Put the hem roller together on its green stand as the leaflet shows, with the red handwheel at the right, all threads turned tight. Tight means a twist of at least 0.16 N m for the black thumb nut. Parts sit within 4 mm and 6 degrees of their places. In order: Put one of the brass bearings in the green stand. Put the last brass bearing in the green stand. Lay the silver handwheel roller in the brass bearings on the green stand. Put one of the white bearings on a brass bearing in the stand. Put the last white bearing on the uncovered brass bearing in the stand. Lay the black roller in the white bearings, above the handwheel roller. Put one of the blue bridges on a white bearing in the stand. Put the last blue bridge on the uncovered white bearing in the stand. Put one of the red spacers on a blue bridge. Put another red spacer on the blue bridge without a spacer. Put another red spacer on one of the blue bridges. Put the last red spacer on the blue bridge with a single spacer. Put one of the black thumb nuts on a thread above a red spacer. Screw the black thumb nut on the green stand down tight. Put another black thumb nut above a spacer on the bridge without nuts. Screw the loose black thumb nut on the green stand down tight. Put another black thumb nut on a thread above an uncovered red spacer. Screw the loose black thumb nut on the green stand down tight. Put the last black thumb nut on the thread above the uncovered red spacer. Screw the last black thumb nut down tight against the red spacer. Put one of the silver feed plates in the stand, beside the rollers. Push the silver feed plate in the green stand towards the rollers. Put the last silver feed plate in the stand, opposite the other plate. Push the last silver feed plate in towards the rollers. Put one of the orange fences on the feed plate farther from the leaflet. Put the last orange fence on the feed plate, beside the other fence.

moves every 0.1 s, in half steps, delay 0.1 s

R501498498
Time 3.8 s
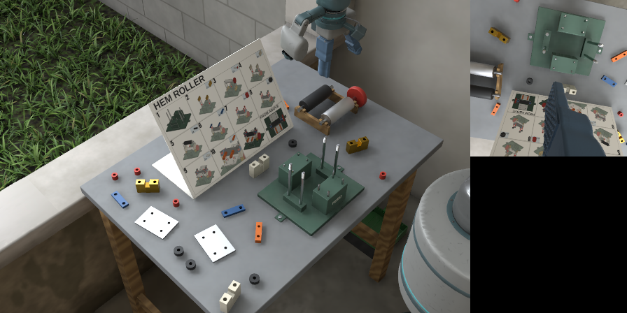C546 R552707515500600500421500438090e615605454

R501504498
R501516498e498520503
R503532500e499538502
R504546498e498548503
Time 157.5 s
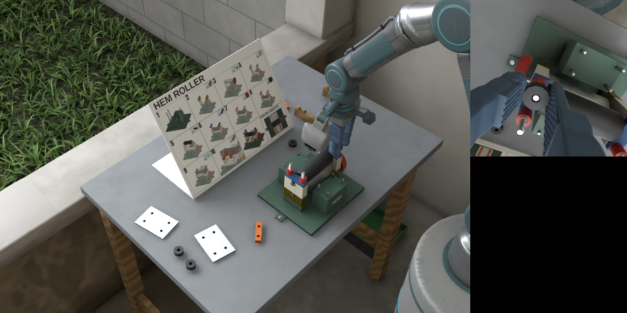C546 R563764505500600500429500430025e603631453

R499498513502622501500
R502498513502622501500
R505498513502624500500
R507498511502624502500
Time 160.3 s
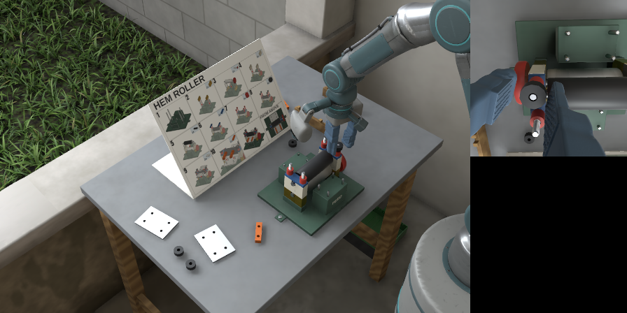C546 R561764505499600501416500446035e602631453

R514498492499386499465
R511496498500426500500
R506498504500480500500
R499498502500546500500
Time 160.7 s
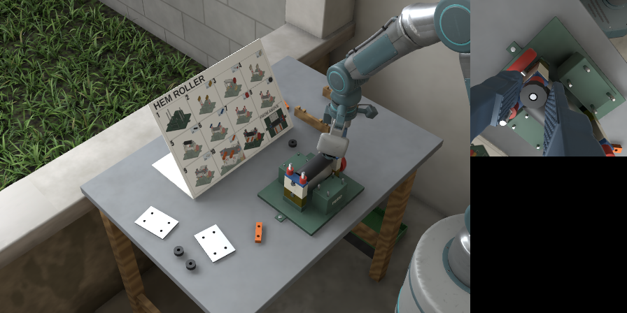C546 R564764504499600501476501403026e604630452

R495498503500596500500
R492498507500620500500
R494498509500624500500
R496498510501624501500
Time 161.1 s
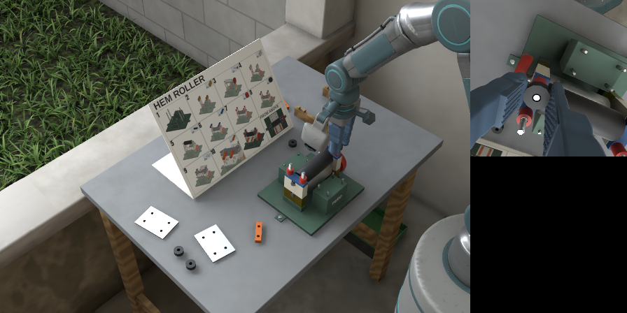C546 R562764505500600500429500429024e603631453

R498498511502624501500
R501498511502624501500
R503498510502624500500
R507498509502622500500
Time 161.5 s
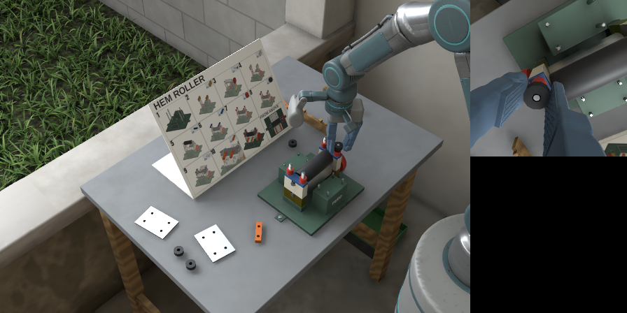C546 R562764508500600500401500512024e602632455

R509498507501622502500
R511498507501624502500
R513498504500624500500
R513498501501622498500
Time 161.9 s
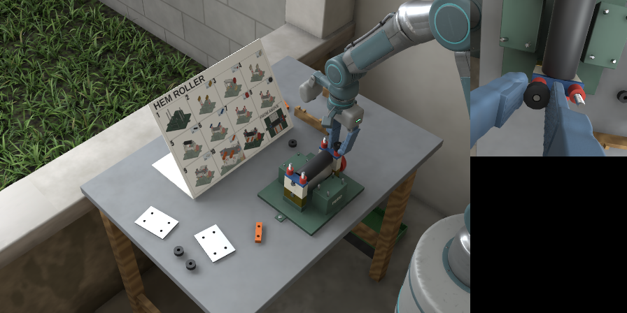C546 R563764510499600500447499585024e603632456

R513498498501622498500
R513498495500624500500
R511498495500616500511
R509498497500574500500
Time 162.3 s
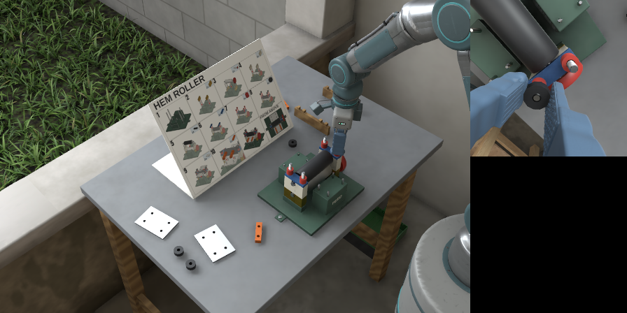C546 R566764510499600501533499594024e604632455

R505498501499520498500
R499498506499454498500
R490498507500404500500
R486496504500380500500
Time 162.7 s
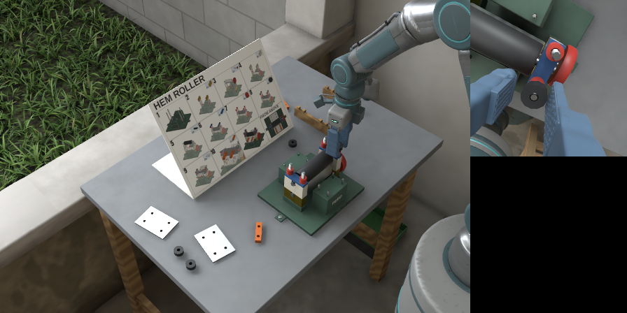C546 R567764511500600501551500586035e604632456

R485496499500376500500
R483498496502376500500
R485498494502376500500
R487498489500376500500
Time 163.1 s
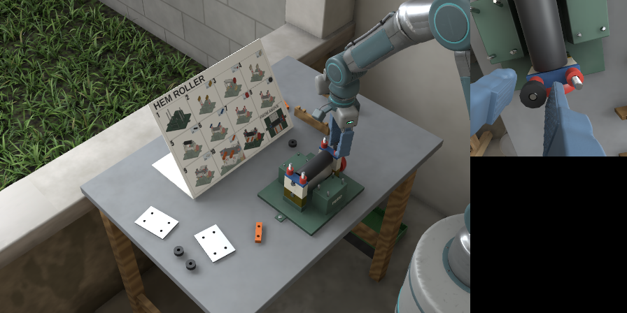C546 R563764511500600501466499594035e602633456

R490496486500378500500
R493498484500378500500
R496498482500376500500
R500498481499376498500
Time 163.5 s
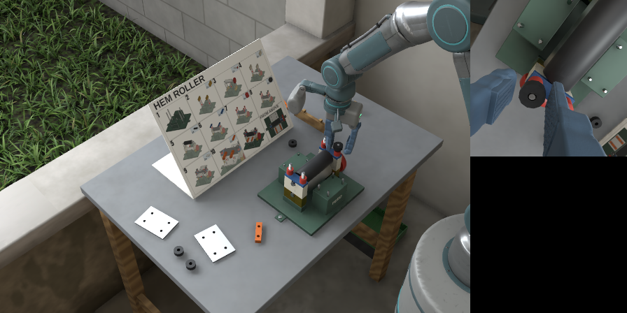C546 R561764509500600501405499532035e601632455

R504498481500378498500
R508498483498378500500
R512498485498376499500
R515498488500376500500
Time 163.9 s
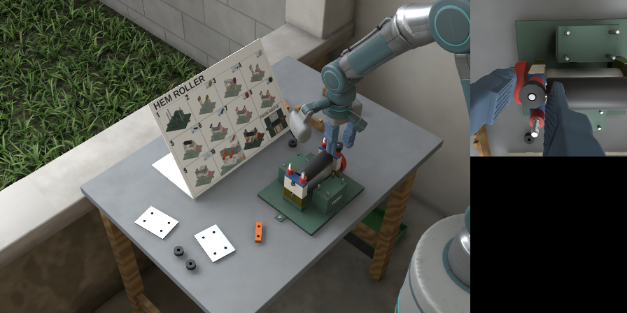C546 R561765505500600501416500446035e602631453

R516498490500386500465
R512496497500428500500
R508498504499472498500
hold
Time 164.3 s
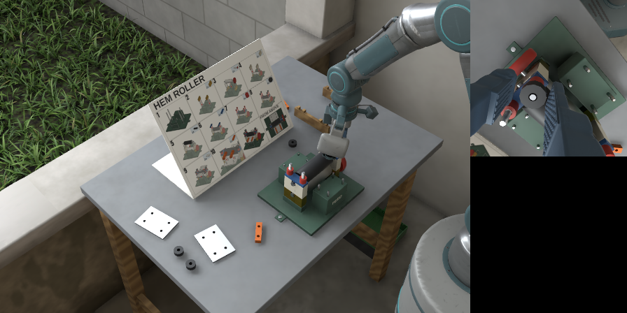C546 R564764504499600501476501403032e604630452

hold
hold
hold
R496498501500550500500
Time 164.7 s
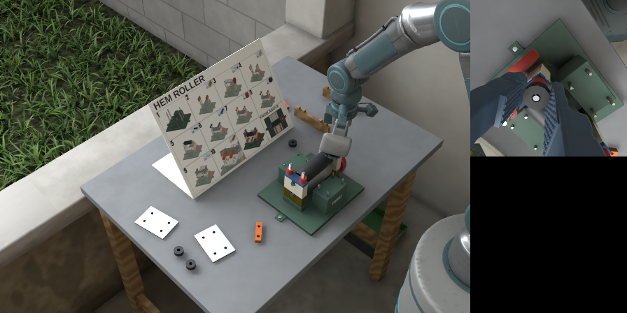C546 R564764504500600500478500403024e603631453

R493498504500600502500
R492498507501622502500
R494498509501622502500
R496498510501622501500
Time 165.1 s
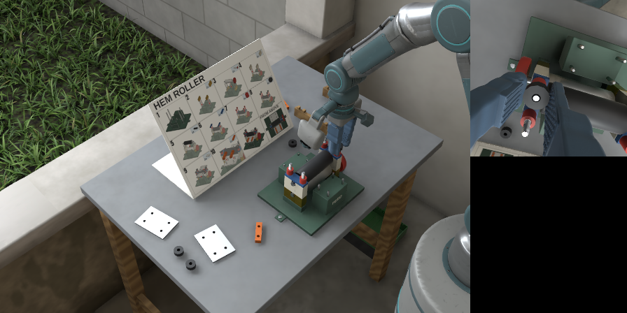C546 R562764506500600500421500438024e603631453

R498498511502624501500
R502498513502624501500
R505498513502624500500
R507498511502622502500
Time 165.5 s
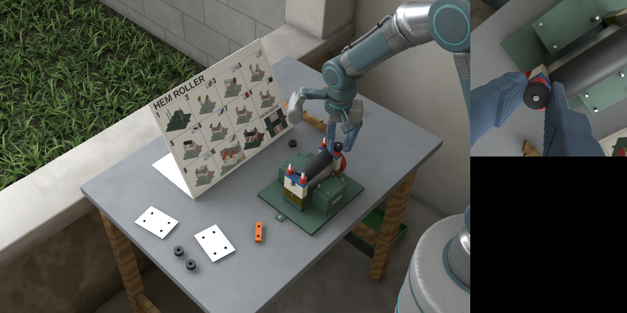C546 R562764508500600500403500523024e602632455

R510498509503622501500
R511498507502624499500
R513498504501624499500
R515498502500622500500
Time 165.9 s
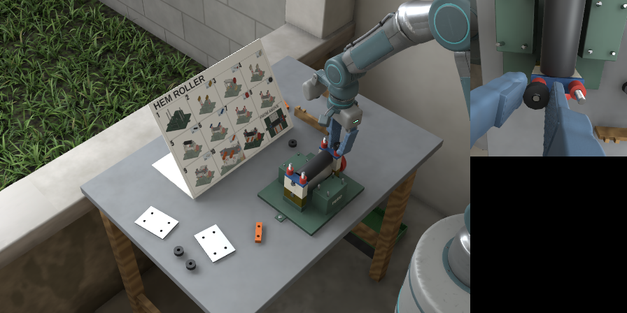C546 R563764510500600500457500590024e603632456

R515498499500622500500
R515498496500624500500
R513498494500616498511
R509498497499574498500
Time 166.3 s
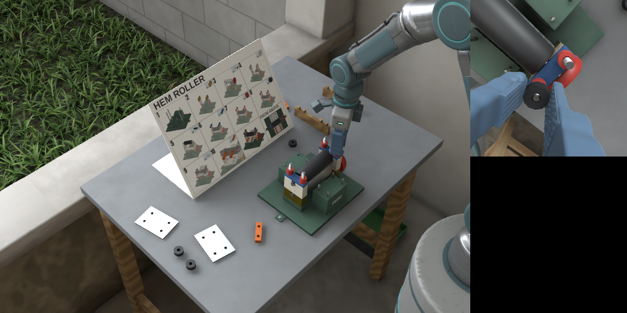C546 R566764510499600501543500590024e604632456

R505498501502520499500
R499498506500454500500
R492498506499404498500
R487498505499380498500
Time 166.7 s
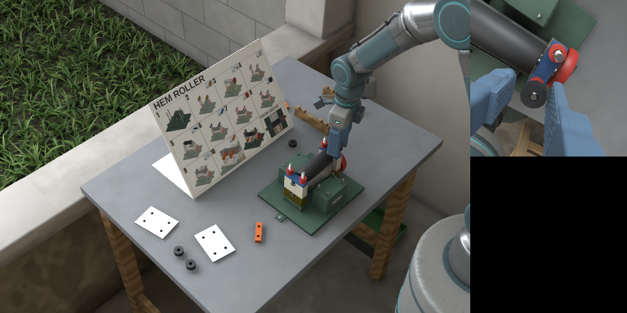C546 R566764511499600501542500591035e604632456

R483498500500376500500
R483496496502376500500
R485496492502376500500
R487498489500376500500
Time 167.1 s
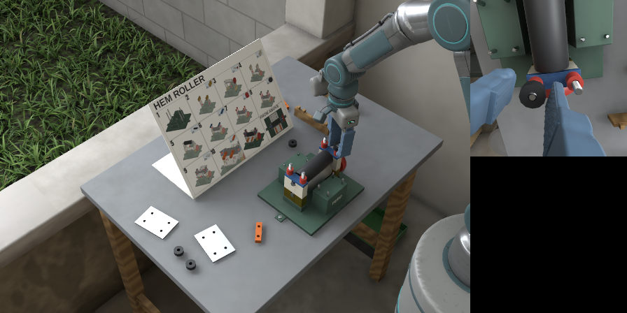C546 R563765511500600501456499590035e602633456

R490498486500376500500
R493498484500376500500
R496498482500378500500
R500498481498378501500
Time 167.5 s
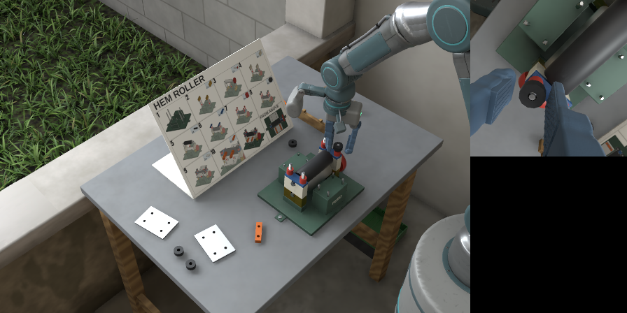C546 R561765509500600501402500521035e601632455

R504498481498376498500
R510498483500376498500
R512498483500378500500
R513498487498378499500
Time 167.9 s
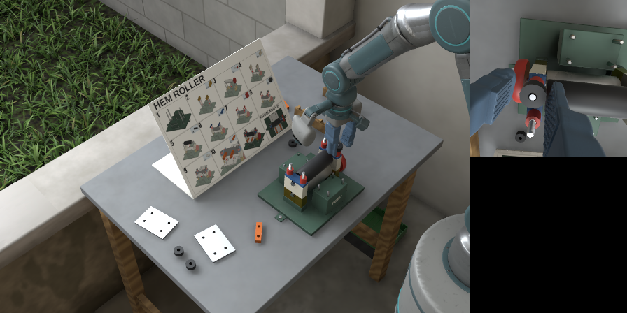C546 R562765505500600501422501437035e602631453

R514498492499386499465
R511498498500426500500
R506496504500480500500
R499498504500546500500
